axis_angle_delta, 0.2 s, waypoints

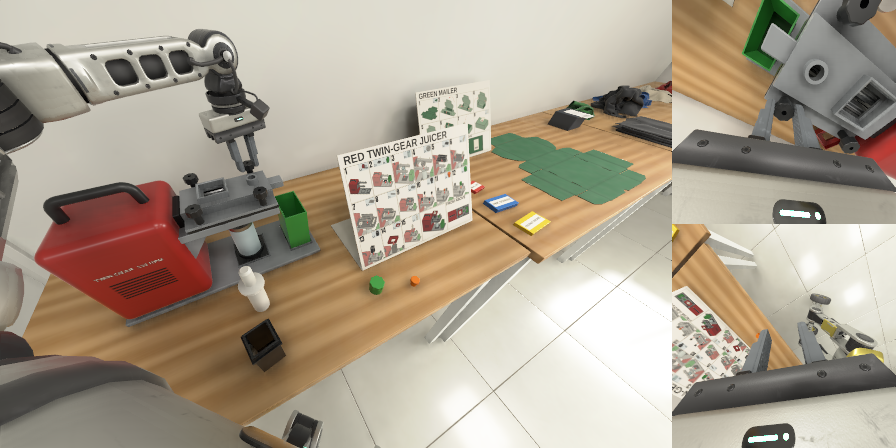R 380 -300 357, 0 1 -100, -91 -42 0, 38. L 505 371 241, 0 0 -100, -90 44 0, 26. Base. Head 18 45. Camera 117 25 513, 67 22 -71, 31 -95 0

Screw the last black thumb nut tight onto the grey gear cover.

right position: 0.1 0.1 0.0; rotation: -0.21 0.08 0.98 0.8
left position: 0.0 0.0 0.0; rotation: 0.00 0.00 -1.00 19.0; gripper: 3.8
base: 0.0 0.0 0.0
